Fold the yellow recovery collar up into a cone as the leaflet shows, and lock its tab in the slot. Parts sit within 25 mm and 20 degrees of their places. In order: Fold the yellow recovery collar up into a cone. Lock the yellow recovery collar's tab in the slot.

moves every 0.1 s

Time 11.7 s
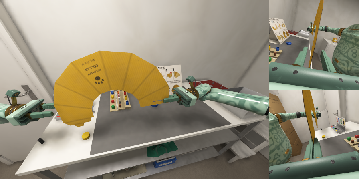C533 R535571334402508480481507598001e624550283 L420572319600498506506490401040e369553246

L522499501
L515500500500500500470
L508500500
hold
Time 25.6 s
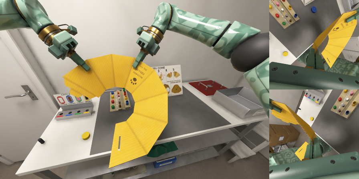C533 R500535349448584483547545576001e577512308 L453536340554584503572456446001e401505271

R495498500488527488500 L505497502486474506500e517484501
R493496500486534485500 L508496503483467508500
R491495499484540482500 L509495503481461510500
R491495498487535484500 L508495502483465510500
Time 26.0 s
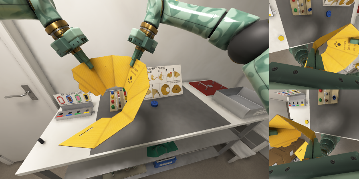C533 R497534349460591488585542533001e569506307 L456535341542591503591459497001e410498272

R493497498491526488500 L507496502488474507500
R497499499495514494500 L504498501494486504500
hold
R500500499500500500500
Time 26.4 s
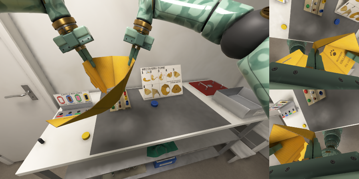C533 R495533349467594489594534508001e563503306 L458534342534594501591467523001e417496273

hold
hold
hold
R506500497504490506500 L502498495506507499500
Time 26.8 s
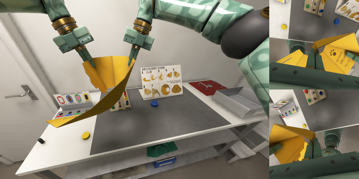C533 R495533348467594490593534510001e563503306 L458534342534594502592466522001e417496273

R513501495510479513500 L504496490512515500500
R523504491517470520500 L512490481517521505500
R531506487522465526529 L520487474521525510500
R534508487527462528500 L526486471522529512500
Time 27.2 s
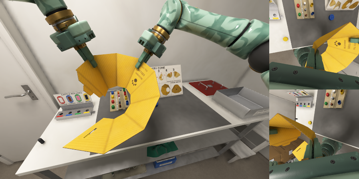C533 R505535345442581493563551559018e587512305 L464530333529594517595474481001e410491265

R532510489530462528534 L524488473520529513500
R527514494528466526500 L515492478515521510500
R525518498523472525500 L507496481511512506500
R525523501513483523500 L502499483508500501500
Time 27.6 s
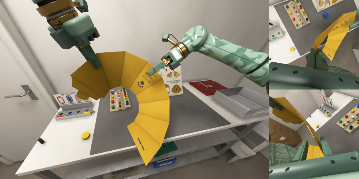C533 R517542343419557487509534593036e608531300 L470527324523592530588493453001e407486256

R525526503503493521500 L500500483506490497500
R522527504497498519500 L499500484505486495500
R519528504493500518500 L498500485504485495500e488500487
R515530505489502516500 L498501486503485495500e488503492
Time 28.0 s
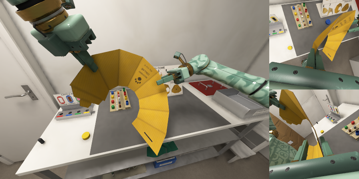C533 R526554345406531483497541591036e616546294 L469528318522588542595490471001e402485249

R512530506485503515500 L498501488503485495500e490504494
R509529505482502513500 L500500490502483495500e495502496
R508527505480502511500 L502499490501481494500e499501499
R505525504479502509500 L503499491501481494500e501499501
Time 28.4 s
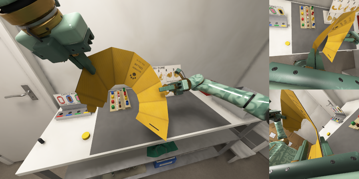C533 R530566347402508482490563577036e617555292 L470528313517585550598483496001e399486247

R503524503478501508500 L504500492500480494500e504499504
R501521502476501506500 L507499494499479495500e512494504
R500519502476500504500 L510498495499478496500e520489503
R501516501481500504500 L512496495499481499500e522489505
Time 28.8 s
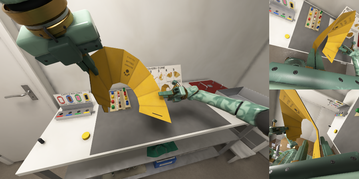C533 R531575348402493482484584552036e614562293 L473527311506585553594477527001e404483248

R500514499487500504500 L511497496500487501500e519494508
R499509499493500503500 L506499498500493501500e510498506
hold
hold
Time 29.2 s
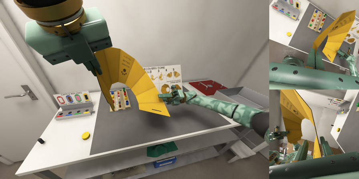C533 R531578348402488483481588544036e613565293 L475526310500585553591478535001e409482251

hold
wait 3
R500499500
hold
hold
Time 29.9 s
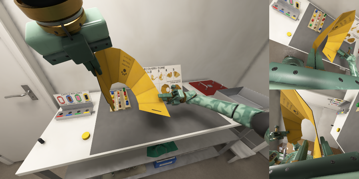C533 R531578349402488483481588544036e613565293 L475527310500585553591478535001e409482251

R500500500
L500499499501500499500
R500500497497500500494
R501502494491501499500
R502503491485503499500
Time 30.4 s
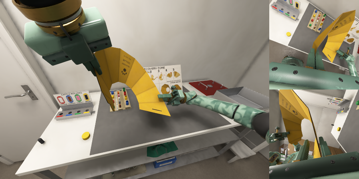C533 R531579348402487484482590539030e614565292 L475526310501585553591477535001e409482251

R503504488481505499500e515493487
R503505486479505499500e516492484
R503505486478505499500
R502504488480504500500
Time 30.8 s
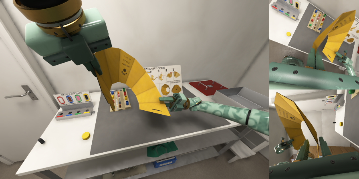C533 R532581342401486496485598511030e620563286 L475527310501585553591477535001e409482251

R501503491486503500500
R500502494492501500470 L500500500
R500501497497500500500
R500500499499500500500
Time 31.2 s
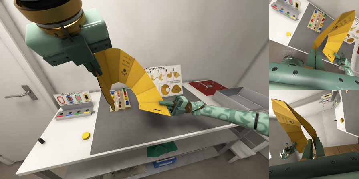C533 R532582340401485500485599497001e623562283 L475527310501584554591477535001e409482251

hold
R501495497497500497500 L499501499498497498500
R502491492492501491500 L496502500495492495500
R502483487487501484500 L494503501492488491500
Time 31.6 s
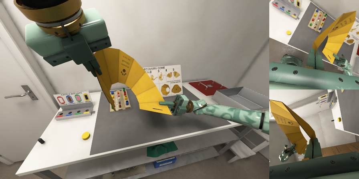C533 R533581338400493501493599492001e625558280 L474527310501586551588475540001e408482251

R502474484483502479500 L491504501490484488500
R500467484481503476500 L490504502488482487500
R496465485480503475500 L489505503487481487500
R492464487481504475500 L489507504487481487500
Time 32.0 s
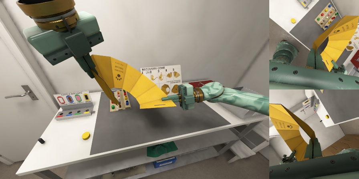C533 R532568332404529502526590465001e630547273 L470529312506593536569470566001e405486255

R488465489482505475500 L489509505487481488500
R483467490481505475500 L488510504486482489500
R478469492481505475500e472466537 L488511504485482489500
R474471494483506475500e464457539 L487512505485482490500
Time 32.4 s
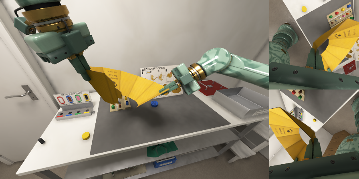C533 R526554328424565498554561441001e623535284 L465533313514597518543477587001e401491259

R470473495484506474500 L487513506484483491500
R467477495485507474500 L487515505483483491500
R464481496486507475500 L487517505483483491500
R466486497488505478500 L488516504485485493500
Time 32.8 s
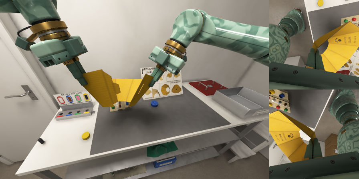C533 R513545326456589488564521426001e599513299 L460539316525597498517497598001e398497263

R473491497491504484500 L491513503488489495500
R484495498494503491500 L496508501493494497500
hold
R500498498
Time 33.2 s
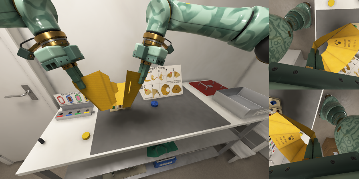C533 R505543326473595481563502422001e583505303 L458543316531594489507510599001e397501265

L501500500
R499498499499500503500
R496497499500500502500 L501500502500499502500
R494495497501499499500 L506499504498500503500
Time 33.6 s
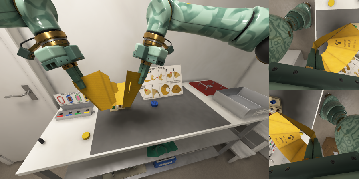C533 R505543325473594482563503422001e584505303 L458543317530595488507510599001e398501265

R493494496502499498500 L509498505498501504500
R492494497501499498500 L509498503499501505500
R493496499499499499500 L507498500501501504500
R496498503497500500500 L503499497503501502500
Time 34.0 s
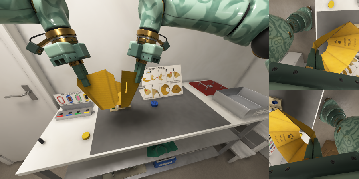C533 R502541325479596483565501424001e578502303 L461542318525596486508513599001e404498268

R498499505496500501500 L502499495504500501500
R498499504 L501499495504500501500
R498499503497500501500 L502499495503500502500
R498499502 L503499496503501502500
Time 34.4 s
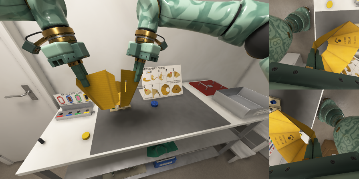C533 R501541327480596479565497424001e575503304 L461541316524597490507509599001e402498266

R497499502498501500500 L503500497502501502500
R496498501498501499500 L504499498501500502500
R496497500499500499500 L505499498501500503500
R496497499500500499500 L505499500500501503500
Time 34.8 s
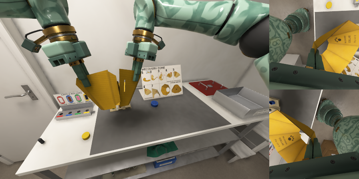C533 R500541327482596478565495424001e572502304 L463540316521597491507507599001e404496266

R496497497 L504500501499501503500
R497497497501500500500 L503500502
R498496497501500500500 L502500502499500502500
R498497497 L502500502
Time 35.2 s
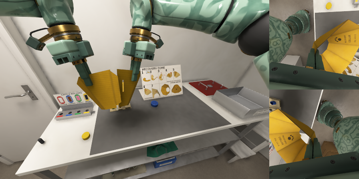C533 R498540326484597480565495424001e570501303 L464540317519598489508509599001e407496267

R499498497500500501500
R500498498
R502499500499501502500 L499501499501500500500
R504500502498501504500 L496502497502500498500
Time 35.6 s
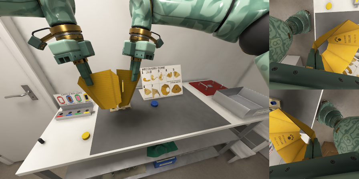C533 R499540326484597480565495424001e571501303 L464540317519598489508510599001e407496268

R506502502498501505500 L494503496502500497500
R506502501498501505500 L493503496501499497500
R506501499499501505500 L494503499500499497500
R505499496501500504500 L495503503498500498500
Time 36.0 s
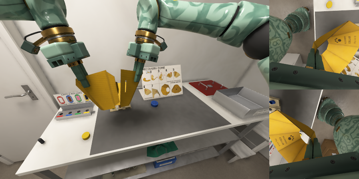C533 R501542327478595479564498423001e576503304 L461541316524597490508508599001e402498266

R502497494503500502500 L498502505497500499500
R499496493503500500500 L502501506497500501500
R495495494503500499500 L505499505497500503500
R493495496501500498500 L507498503498500505500
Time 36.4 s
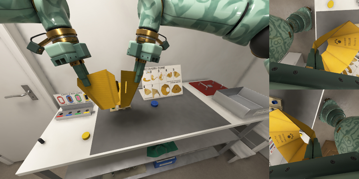C533 R501541324479596484565501424001e577502303 L461542319524596485508513599001e405498269

R493496500499500498500 L508497499501500505500
R494497504497500498500 L506498496503501504500
R494498506496500499500 L505498493504501503500
R494499507495500499500 L505498492505501503500
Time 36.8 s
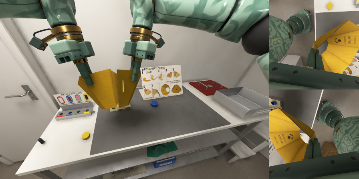C533 R498540326484597481565496424001e571501303 L464540318519597488508511599001e408496268

R495499505496500499500 L506498492504501503500
R497499503497501500500 L504499495503501503500
R499500503 L502500495502500502500e500495495
R501501504497502501500 L501501494503500500500e495496492
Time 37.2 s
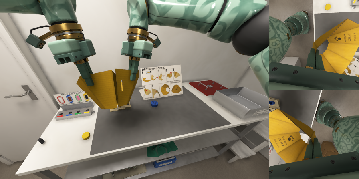C533 R497540328486596477565492425001e567501304 L465540315516598492507507600001e407494266

R501501505496502502500 L500501492504500500500e492498492
R500501505495502502500 L499500492504501500500
R500501504496501501500 L500500494503501500500
R499500502 L501500496
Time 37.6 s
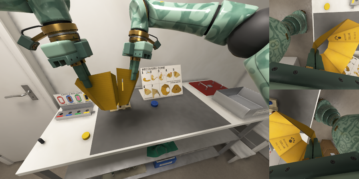C533 R498541330485595473564488424001e566502305 L465540313517598497507502600001e404494264

R499499501 L501500498501500501500
R500498500499501501500
L501500499
hold
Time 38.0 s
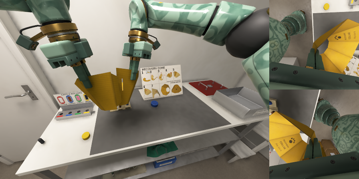C533 R498541330485595472564488424001e565502305 L465539312517599498507501600001e404493263

hold
hold
hold
R499499499499500501500
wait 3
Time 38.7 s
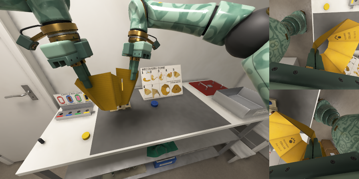C533 R497541330485595472564487424001e565502305 L465540312517599498507501600001e404493263

R496498500500495501500 L501500504499505500500
R493497501501491501500 L502500508499510500500
R494497500501492501500 L501501510498509500500
R496497497502494502500 L500502509497506500500
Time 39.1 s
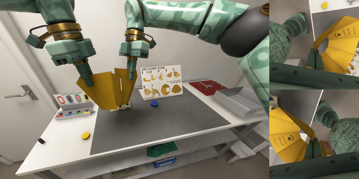C533 R495541330488595472571488430001e561502305 L466540315516598494517503598001e407494266

R499497496502497502500 L501501506498503500500
R500497496 L501500503499501500500
R500497497501500501500 L500500502499500500500
R499498497 L500501502499500500500
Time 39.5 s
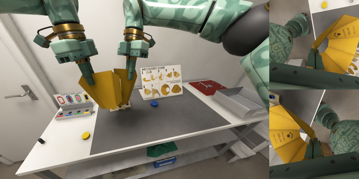C533 R495540329489596475573491432001e562501304 L466540317516598490520506598001e409494268

hold
R500498498500501501500 L501500501499500501500
R501498497500502501500 L501500500499498501500
R501498496500503501500 L501500499500497501500
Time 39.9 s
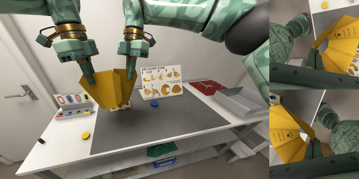C533 R495540328488596476572492431001e563501304 L466540318516598489519508598001e410494269

R502498496500505500500 L501500497500495501500
R502497495500508500500 L501500496500493501500
R504498494500509500500 L501500495500491502500
R504497494500509500500 L501499494500490502500
